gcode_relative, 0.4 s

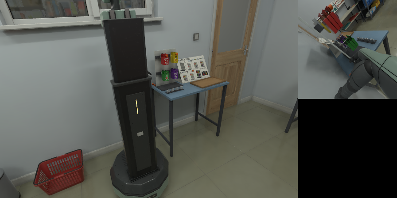R 494 -333 191, 76 -55 -34, -65 -67 -36, 83, tips 19 -13 147, 20 125 148, 8 53 89, -14 49 80. Base. Camera -1048 239 622, 85 -32 -43, -39 -92 -8

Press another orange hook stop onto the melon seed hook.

G91 G1 X1.4 Y-7.5 Z-10.6 A-1.4 B14.2 C9.3 S59.1
M100 (thumb) 0.3 17.0 1.1
M100 (index) 0.1 -19.9 1.7
